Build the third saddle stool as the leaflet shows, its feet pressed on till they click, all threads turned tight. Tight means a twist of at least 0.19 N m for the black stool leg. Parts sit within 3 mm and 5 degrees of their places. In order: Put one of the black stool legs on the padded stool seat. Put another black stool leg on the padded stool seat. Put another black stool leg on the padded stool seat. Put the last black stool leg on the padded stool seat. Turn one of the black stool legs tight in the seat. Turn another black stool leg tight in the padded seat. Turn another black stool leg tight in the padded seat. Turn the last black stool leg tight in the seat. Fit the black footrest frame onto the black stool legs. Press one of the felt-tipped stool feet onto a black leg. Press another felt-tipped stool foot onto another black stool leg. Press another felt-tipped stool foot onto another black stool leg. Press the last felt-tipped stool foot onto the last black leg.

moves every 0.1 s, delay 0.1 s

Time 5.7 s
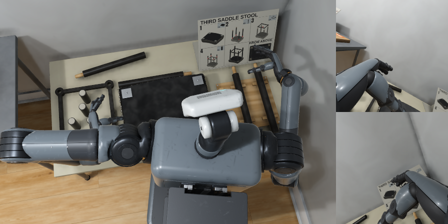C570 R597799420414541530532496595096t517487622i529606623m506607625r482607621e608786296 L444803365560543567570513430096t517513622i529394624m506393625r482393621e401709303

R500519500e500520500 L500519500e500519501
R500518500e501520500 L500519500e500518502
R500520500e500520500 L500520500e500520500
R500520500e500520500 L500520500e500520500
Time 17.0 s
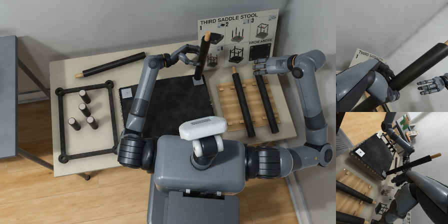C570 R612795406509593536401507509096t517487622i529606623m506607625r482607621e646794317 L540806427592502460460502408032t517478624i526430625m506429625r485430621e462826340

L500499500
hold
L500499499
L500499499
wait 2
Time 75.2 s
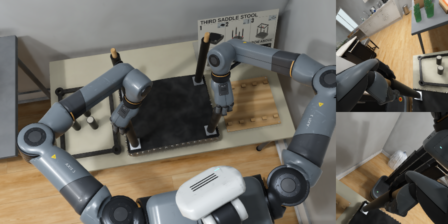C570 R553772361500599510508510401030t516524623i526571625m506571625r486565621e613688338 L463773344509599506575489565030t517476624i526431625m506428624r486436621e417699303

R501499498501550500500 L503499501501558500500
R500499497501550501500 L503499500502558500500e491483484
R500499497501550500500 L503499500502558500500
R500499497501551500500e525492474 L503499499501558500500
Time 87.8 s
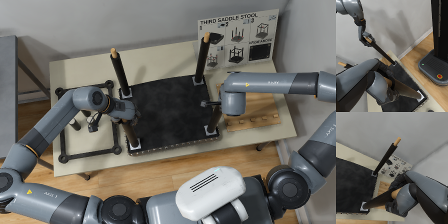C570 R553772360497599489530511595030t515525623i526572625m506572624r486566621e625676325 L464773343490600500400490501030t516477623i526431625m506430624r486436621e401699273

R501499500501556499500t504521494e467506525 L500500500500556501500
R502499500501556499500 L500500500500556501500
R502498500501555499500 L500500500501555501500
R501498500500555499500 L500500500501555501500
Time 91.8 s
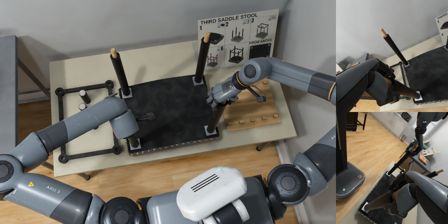C570 R553771360510599505409511459043t517518623i526577625m506578625r485573621e633689322 L464773343509599491565488425042t517483624i526424625m506423625r485429621e407687284

R501499501499441501500i500501500m500501500 L499500500500440501500t500502500i500497500m500498500
R501499501500441500500m500499500 L499500499499440501500m500501500
R501500501500441500500 L499500499499441501500m500502500
R501500501500442500500e468498522 L498500499499441501500i500501500
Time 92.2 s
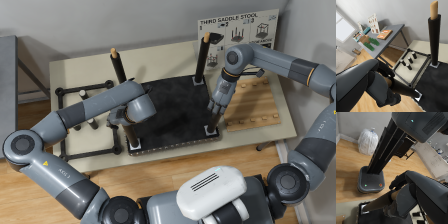C570 R553771360503600509464510407046t517516623i526578625m506579625r485578621e624692331 L464773344512599499599488493047t516485624i526421625m506421625r485422621e413692297

R501499501500442499500 L499500498499441500500e511510515
R501499501501441499500e472490514 L499500498500442500500
R501500501501441500500 L499499499500442500500
R501500501501441500500e482487506 L500500499500442500500
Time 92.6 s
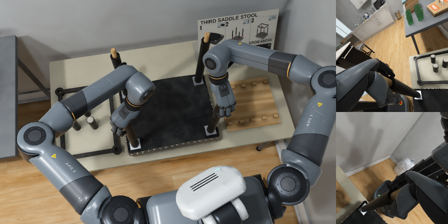C570 R553771361493599508557510419046t517515623i526578625m506578625r485579621e610690340 L464773343507599508560489579046t516485624i526422625m506422625r485422621e417699303

R500500501501441500500 L500500499500441500500
R500499502500442500500 L500500499500441499500
R500500501500442500500 L500500499500442499500e485504480
R500500501500441500500 L500500499500442500500
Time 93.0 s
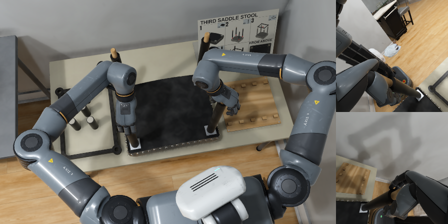C570 R553772361489599500599511492046t517515623i526578625m506578625r485579621e607684340 L464773343498599510477490597046t516485624i526422625m506422625r485422621e412703298

R501500500500441500500 L500500499500442500500
R501500500500442500500t500502500i500498500m500498500r500498500 L501500499500442499500t500498500i500503500m500502500r500501500
R500500500500442501500t500505500i499495500m500495500r500494500 L501499499501441499500t500495500i499506500m500505500r500504500
R499500499499442501500i499495500m500495500 L501500499501441500500i499506500m500505500
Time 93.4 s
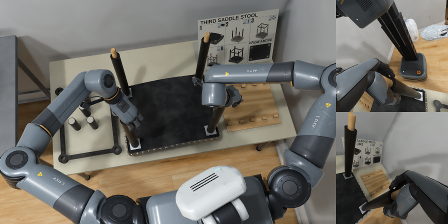C570 R553772361493599492569511572042t517517623i526576625m506576625r485576621e616679333 L464773343491599504411490544042t517483624i526425625m506424625r485423621e405702284

R499500499499442500500t500504500i499494500m500495500r501494499 L501500499500442500500t500495500i499506500m500505500r500505500
R500500499499442501500t500504500i499494500m500495500r501494499 L501500500501442499500t500496500i499507500m500505500r500504500
R500500499499447501500i500499500m500495500r500495500 L501500500501446499500t500496500i500502500m500505500r500504500
R500500499499452501500t500504500m500501500r500496500e525498470 L501499500501452500500t500501500i500501499m500505500r500504500
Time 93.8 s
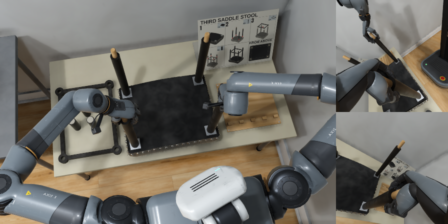C570 R553771361501599489500511599034t517521623i526572625m506571625r485569621e627678324 L464773343490599496405489470033t516479624i526430626m506429625r485428621e401698272

R499500499499465501500t500501500i500495499m500499500r500496500e512495480 L500499500501466500500t501493498i499507498m500502499r501508500e499484486
R499500499500499501500t501509498i499488498m500496499 L500500499501500499500t503483496i499512497m500503498
R500500500500530501500t502517496i499484497m500493498r500498500 L499500499500530500500t503476494i499514497m500505498
R500500500500547500500t502521494i499483495m500492497e476495525 L499500499500545500500t502482497i499511498m500504499
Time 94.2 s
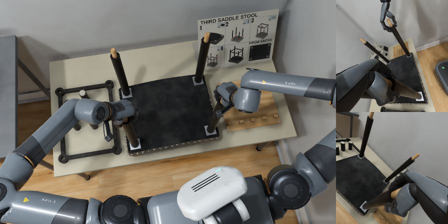C570 R553771360502599490482511598031t516524623i526572625m506571625r486565621e631677318 L464773343491599495411490455031t517478623i525431625m506430624r486436621e400694268

R500499500501553499500t503521494 L499500499500552500500t502482496i499512497m500505499
R501499500501556499500 L499500500500555501500t502480495i499514496m500506498
R501498501501557499500i499484496 L499500500500555501500t502478494i499516496m500507498
R501498500501557499500e466505526 L499500500500555501500t502477494
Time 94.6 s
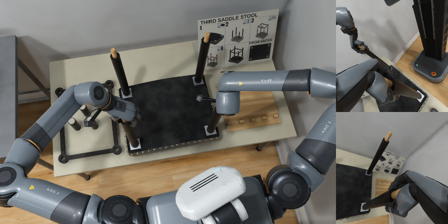C570 R553772361494599491558511581030t515524623i526571625m506570624r486565621e617677331 L464773343491600503405490531030t517477623i525431625m506430625r486437621e403701281

R501498500501556499500 L499500500500556501500
R501498500501555499500 L500500500500556501500
R501498500501554499500 L500500501501555502500
R501498500501554499500e490510508 L500500501501555502500
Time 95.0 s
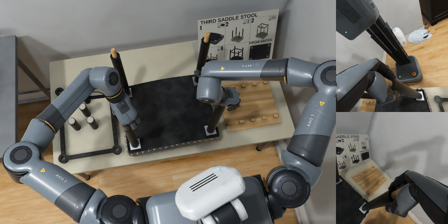C570 R553772361490599498597511521030t515524623i526571625m506571624r486565621e609680338 L463773343497600509450491586030t517477624i525431625m506430625r486437621e408703292

R501498499500555500500 L500500501501555502500
R501498499500555500500t505521494 L500500501501556501500
R502498499501554499500 L501500501501555501500
R501498499501554499500 L501500501501555501500
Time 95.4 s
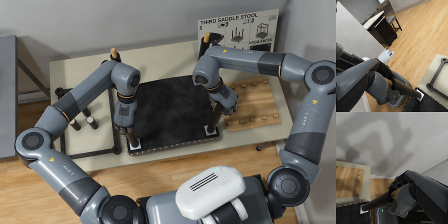C570 R553772361492599507576510435030t516524623i526571625m506570624r486565621e607687340 L463773343506599509538490592030t517477624i526431625m506430625r486437621e416702302

R501498499501555500500 L502500501502556501500e504485504
R501498499501555500500 L502500501502556501500
R501498498501555500500 L502500501502555501500
R501498498501555500500 L502500501501555500500
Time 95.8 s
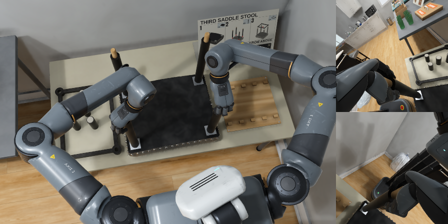C570 R553772361499599510514510402030t516524623i526571625m506570624r486565621e613690338 L463773343510599504590489543030t517477624i526431625m506430625r486437621e417697303

R501498498501555500500 L502499501501556500500
R501498498501555500500 L502499500501556500500
R500499498501555500500 L502499500502555500500
R500499498501555500500 L502499499501555500500
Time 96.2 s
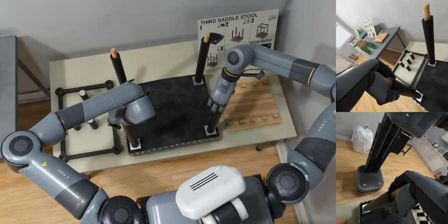C570 R553772361508599508437511423030t515524623i526571625m506570624r486565621e625691330 L464773344510599495592489463030t516477624i526431625m506430625r486437621e412691296

R500499498501555500500t506522494 L502499499501556500500
R500499498501554500500e521487471 L502499499500555499500
R500499498501553500500 L502499499500553500500
R500499498502544500500 L501499499501544500500
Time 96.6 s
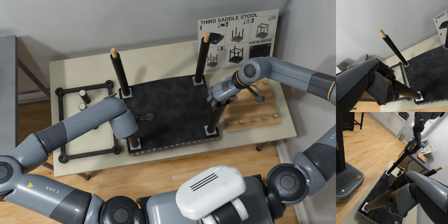C570 R553772361511599499401511503030t516523623i526571625m506570624r486565621e636686316 L464773343503599489527489404030t516477624i525431625m506430625r486437621e403687275

R500499498501530500500e504486488 L501499499501530499500
R500499498501521500500 L501499499500521499500
R500499498501519500500e498487496 L501499499499519500500t502481495i499514496
R500499498501519500500 L501499499499519500500t502485496i499512497m500505498
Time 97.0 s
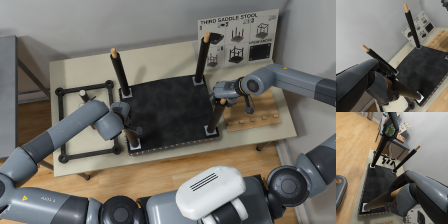C570 R553772361509599495409510541030t516523623i526571625m506570624r486565621e637681313 L464773343499599489489489401030t516477624i525431625m506430625r486437621e402686268

R499499498501518499500e492480501 L501499499500518500500
R500499497501512499500e490481502 L500499499500513500500i499511497
hold
hold
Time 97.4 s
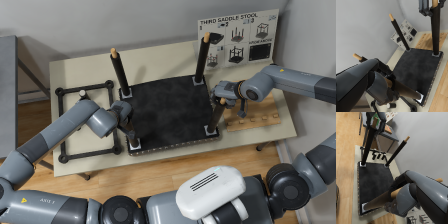C570 R553772361509599494418511557030t516523623i526571625m506570624r486565621e635675313 L464773343498599490471489405031t516478623i525431625m506430624r486437621e402686266

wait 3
L501498498
hold
Lt502483496i499512497
Lt503480495i499513496m500506498
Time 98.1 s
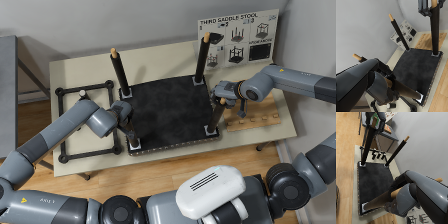C570 R553772361509599494418511557030t517523623i526571625m506570624r486565621e635675313 L464773343498599490471489405030t516478623i525431625m506430624r486437621e402686266

Lt503478494i499514496m500507498
Rt505519495i499487497m500495499 Lt503480495i499513496m500506498
R499499497500497500500t502508499i499494499m500498500 L500497499500498500500t501492499i500505499m500503499
R499499497500493500500t500499500i500501500m500501500 L500497499500494500500t500501500i500499500m500499500
R499499497500482500500t500499500i500501500r500501500e508515499 L501498499500483500500t500501500i500499500m500499500r500499500
R500499497500470500500t500499500i500502500m500502500r500503500e509524501 L500498499500471500500t500502500i500499500m500498500r500497500
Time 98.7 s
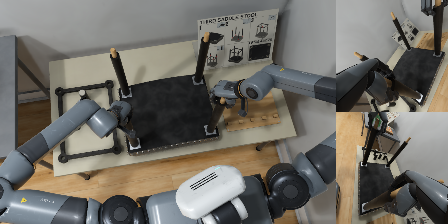C570 R553771361509599494414511551034t516521624i526572625m506571624r486565621e635676313 L464773343499599489478489403033t516479624i526430625m506428625r486437621e402686266

R501500498500464501500t500499500i500502500m500502500r500504500e507527504 L499499500500465500500t500502500i500498500m500498500r500496500
R501500499500457501500t500496500i500504500m500504500r499506500 L499500500499458500500t500505500i500496500m500497500r499494500
R501500499500448501500t500494500i501505500m500507500r499511500 L499501500499449500500t501505500i501491500m500494500r499489500
R500500500500443501500 L499501501500443500500i501492499r499490500
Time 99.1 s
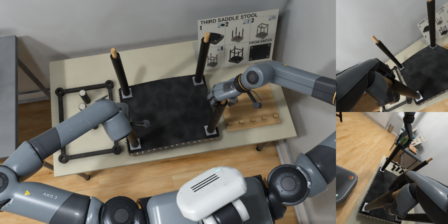C570 R554771360511599501402511484042t516518624i526576625m506577625r485572621e636688318 L464773343506599490544488411043t516483623i526424625m506423625r485429621e404688278

R500500501500441501500m500502500 L499501501500441500500i500496499m500498499
R500500501500441500500m500499500 L499501500499441500500i500501500m500501500r500497500
R501500500500441500500 L499500499499441500500i500502500m500501500e520513538
R501499500500441500500 L500500499499441500500
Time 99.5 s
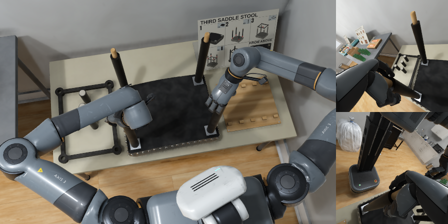C570 R553772360505600509449510414047t516515624i526578625m506579625r485578621e625692330 L464773343511599498597489477047t516485623i526421625m506422625r485422621e411693295

R501499501500441500500e468499523 L500500498499441500500e517513525
R501500501501441499500 L500501498498441499500e514503518
R501500501501441499500e471489515 L499501499499441499500
R501499501500441499500 L500500499500441500500
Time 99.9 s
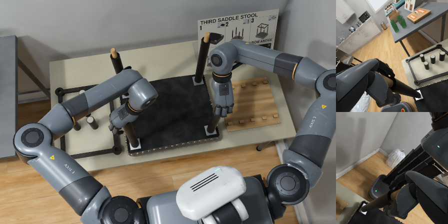C570 R553772360496599509534510406047t516515624i526578625m506578625r485578621e613691339 L464773343509599506579489560046t516485623i526422625m506422625r485422621e417697303

R501499502500441500500 L500500498500441500500
R500500501501441500500e487487503 L500500499500441499500
R500500502501442500500e492490501 L500500499500442499500e489506487
R501500501501441500500e499484496 L500500499500442499500
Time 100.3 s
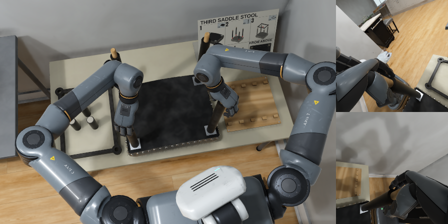C570 R553772361490599503594511466047t516515624i526578625m506578625r485578621e607686340 L464773343501599510504490599046t516485623i526422625m506422625r485422621e414701300

R501500501500441500500 L500500499500441499500
R500499500500442500500 L500500499500441499500
R500499500500442500500t500501500i500499500m500499500 L500500499500441499500t500499500m500501500
R500500500500442501500t500505500i499494500m500495500r500495500 L501500499500442500500t500495500i500505500m500505500r500505500
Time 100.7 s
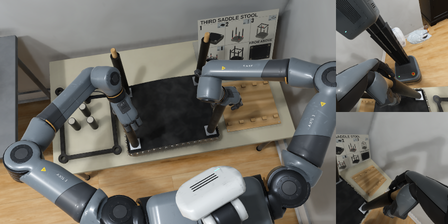C570 R553771361490599495590511542047t516515624i526578625m506578625r485578621e610681338 L464773343493600507433490574046t516485623i526422625m506422625r485422621e409702292

R499500499499442501500m500495500 L501499500501442500500m500505500
R500500499499442500500t500505500i499493500m500495500r500495500 L501499500501441499500t500495500i500505500m500505500r500505500
R500501499499442500500t500504500i499493500m500495500r500495500 L501500500501441499500t500496500i500505500m500505500r500504500
R499501499499445501500t500504500i500498499m500495500r500495500 L501500500501446500500t500496500i500505500m500505500r500504500
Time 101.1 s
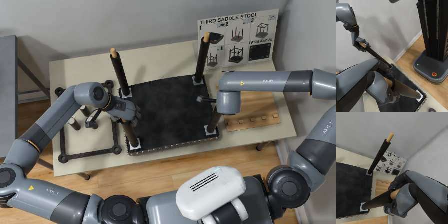C570 R553771361499599489515511598035t516521624i526572626m506572625r485572621e627678324 L464773343490599497402489484035t516479624i526428625m506428625r485428621e401698273

R500500498499450501500t500501500i500499499m500495500r500495500e526499470 L501500500501451500500t501500500i500505500m500501500r500504500
R500500498499457501500t501505499i499493498m500499499r501494500 L500499501501457499500t501496499i500502499m500502499r500505500
R499500499499474502500t501513497i499486497m500497498 L500499500501474499500t502486497i500505498m500504498
Rt502521494i499482496m500494497 L499499500501490499500t502478495i499509498m500507498
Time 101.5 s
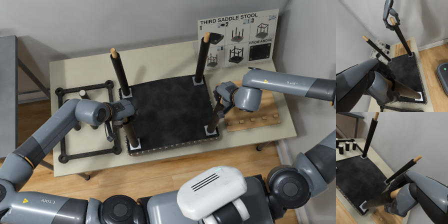C570 R553771361505599491456510589032t517523623i526572625m506571624r486565621e635679315 L464773343493599492427489432032t517478623i526431624m506429625r486433621e400692265

Rt502521494m500493498 Lt502480495
Rt503521494i499483496r500499500 Lt501484496i499508498m500506498
R499500499499504500500 L500500500500504501500t501482495i499510497m500508497
R499500499499518500500 L500500500500520501500t502479494i499511497
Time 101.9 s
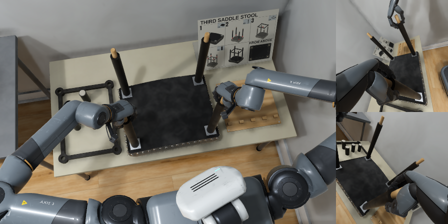C570 R553771361505599491455510589030t516524623i526571625m506570624r486564621e635679314 L464773343493600493428490431030t517476623i526431624m506428625r486434621e400692264

R500500499500534500500 L499500499500536501500t501482496i499509498m500507498
R500500500500545499500 L499500499500546500500t501480495i499510498e501520519
R500499500500551499500 L499500500500553500500t501479494i499511497m500508498
R500499501500555499500 L499500500500557500500
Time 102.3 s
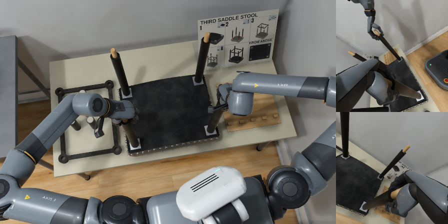C570 R553771360500599490504510599030t515524623i526571625m506570624r486563621e630678320 L464773342490599498403490478030t517476623i526431624m506428625r486434621e400697269

R500499501500556499500 L500500500500558501500
R501499500501555499500 L500500500500558501500
R501499500501555499500e470507522 L500500501500558501500
R501498500500555499500t505521494 L501499501500555501500e518501536
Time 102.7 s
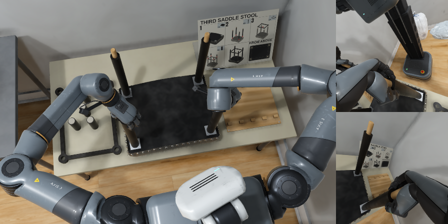C570 R553772361492599493575510566030t515524623i526571625m506570624r486563621e617680333 L463773342493600506420490560030t517476623i526431624m506429625r486434621e404704284

R501498500500554499500 L501499500500549501500
R501498500501555500500 L501500500500543501500e514494523
R501498500501555500500 L502499500500537501500
R501498500501552499500e496509504 L502499500500534501500
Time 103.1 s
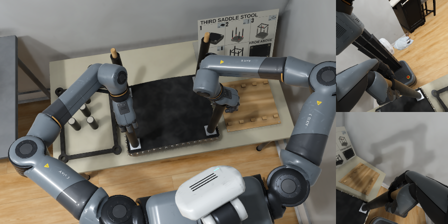C570 R553772361489599502598511482030t515524623i526571625m506570624r486563621e608686340 L463773343499600510483490598030t517476623i526431624m506429625r486434621e412704298

R501498499500546499500 L502499500501532501500
R501498500500540500500 L502499500501532501500
R501498500500535500500 L502499499500532501500
R501498499500532500500t506521494i499483495 L502499499500532501500
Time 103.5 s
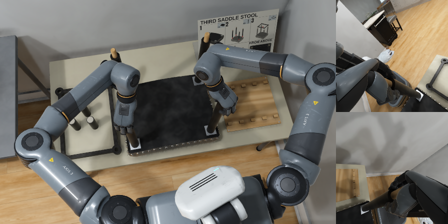C570 R553772361492599507574511434030t515524623i526571625m506570624r486563621e608689340 L463773343504599510524490597030t517476623i526431624m506429625r486434621e415703301

R502498499500530500500 L502499500501532501500e504490505
R502498499500530499500 L502499499501532500500
R502498499500530499500 L502499499501532500500e503487502
R501498499500531500500 L502499499501532501500
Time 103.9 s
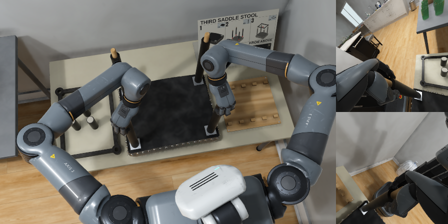C570 R553772361497599510534510406030t516523623i526571625m506570624r486563621e612692339 L463773344508599507570489571030t517476623i526431624m506429625r486434621e417698303

R502498499500531500500 L502499499501532501500
R502498499500530500500 L502499499500532500500
R501498499500530500500 L502499498500532500500t500480494
R501498499500531500500 L502499498501532500500
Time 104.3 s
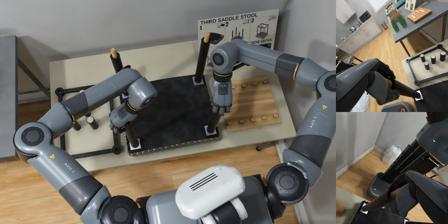C570 R553772361501599511490511401030t516523623i526571625m506569624r486563621e618693336 L463773344511599503594489532030t517476623i526431624m506428625r486434621e416695302

R502498498500531500500 L502499498501532500500
R501498498500531500500 L502499498501532500500
R501498498500530499500 L502499498500532500500
R501498498500530500500 L501499498500532500500
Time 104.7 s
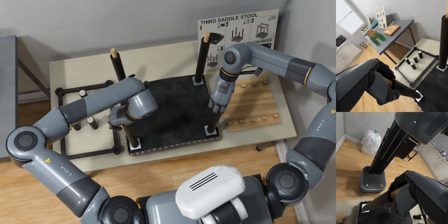C570 R553772361506599509449511415030t516523623i526570625m506569624r486563621e625693331 L464773344511599498598489486029t518476623i526430624m506428625r486434621e413691298

R501498498500531500500 L501499498501532500500t497481494
R501498498500526500500 L501499498501527500500
R500499498500496500500 L500499498500496500500
R500499499
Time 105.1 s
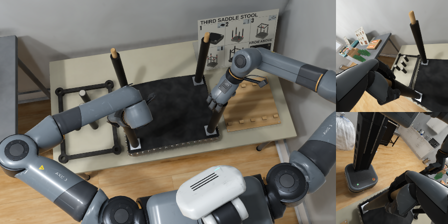C570 R553772361508599508426511434030t516523623i526570625m506570624r486563621e630693326 L464773344510599495589489456029t520475623i526431624m506428625r486434621e411690293

hold
hold
hold
R501499498500506500500 L500499497500506500500
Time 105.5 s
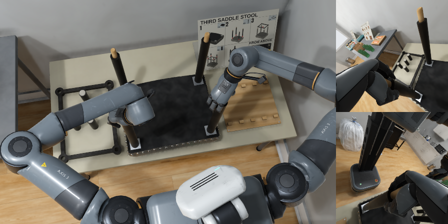C570 R553772361507599509434511426030t518523623i526571625m506569624r486563621e628693328 L464773344510599496594489467029t516475623i525432624m506428625r486434621e412691295

R501499498499512500500 L500499497500512500500
R501498498499514500500 L500499497501514500500
R500499498500513500500 L500499497501513500500
R500499498500509500500 L500499498500509500500
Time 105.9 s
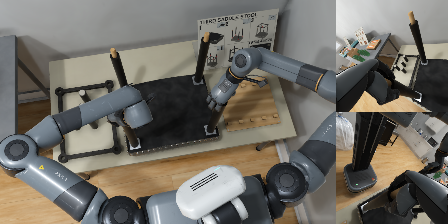C570 R553772361508599507422511439030t516524623i526570625m506570624r486563621e630693325 L464773344509599495587490451029t519475623i526431624m506428625r486434621e410690292

Lt495481495m500509497
hold
L499499497
R500498498500502500500 L499499496500502500500i500509498m500510497
R500498498500506500500 L499499496500507500500
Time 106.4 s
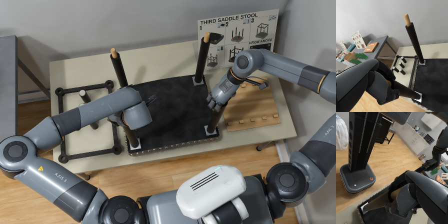C570 R553772361508599506420510441030t515524623i526570625m506570624r486563621e631693325 L464773344509599494585490448028t518475623i525433624m506428625r486434621e410689292

R500499498500510500500 L499499496500511500500
R499499498500513500500 L498499496500513500500
R499499498501512499500 L498499496500513500500t494482494i500508498
R499498499501508499500 L498500496500509500500
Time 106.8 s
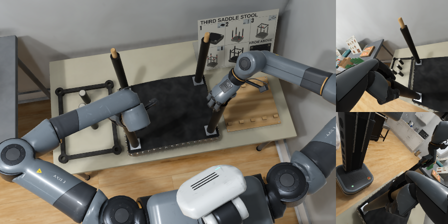C570 R553772361509600504412510453030t515524623i526570625m506570624r486563621e633692322 L465773344508599493576490436027t519474623i525433624m506428625r486434621e408689288

R499498499
Rt508522495
Lt492483494i500508498m500511496
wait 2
R499498498
